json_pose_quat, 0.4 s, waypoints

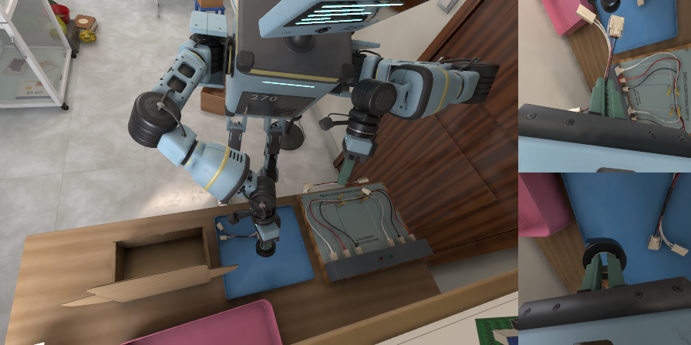R 590 -64 110, 42 18 -89, -87 -19 -45, 10. L 490 96 356, 53 -6 -84, -76 41 -51, 3. Base. Camera 772 -244 860, -50 21 -84, 8 98 19
{"right": {"position": [0.590, -0.064, 0.110], "rotation": [0.210, -0.762, 0.602, -0.112], "gripper": 0.010}, "left": {"position": [0.490, 0.096, 0.356], "rotation": [0.217, -0.512, 0.812, -0.175], "gripper": 0.003}, "base": [0.000, 0.000, 0.000]}

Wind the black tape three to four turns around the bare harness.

{"right": {"position": [0.567, -0.038, 0.131], "rotation": [0.397, -0.774, 0.445, -0.210], "gripper": 0.030}, "left": {"rotation": [0.216, -0.513, 0.813, -0.173], "gripper": 0.000}}
